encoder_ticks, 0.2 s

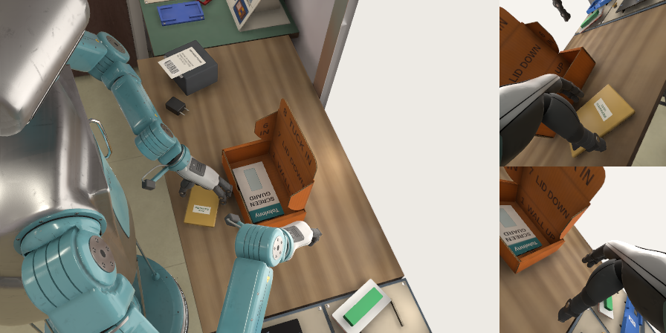R joints 28 49 -39 126 30 -77 43, 435 -218 926, -1 1 -100, 98 18 0, 96, tips 15 -9 124, 21 102 125, 4 102 126. L joints 38 30 -82 120 6 -73 58, 330 22 830, 1 0 -100, -86 51 -1, 88, tips 15 5 124, 21 -98 125, 4 -98 125. Torso joints 356. Base. Camera 148 -522 1883, 26 47 -84, 92 -39 6
2362,2610,1609,3485,2386,1177,2539,96,15,-9,124,21,102,125,4,102,126,2483,2387,1110,3419,2113,1219,2704,88,15,5,124,21,-98,125,4,-98,125,356,0,0,2048

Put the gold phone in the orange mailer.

2362,2610,1609,3485,2385,1177,2539,96,15,-9,124,21,101,126,4,102,126,2471,2385,1106,3394,2098,1243,2706,87,15,5,124,21,-98,125,4,-98,125,356,0,0,2048
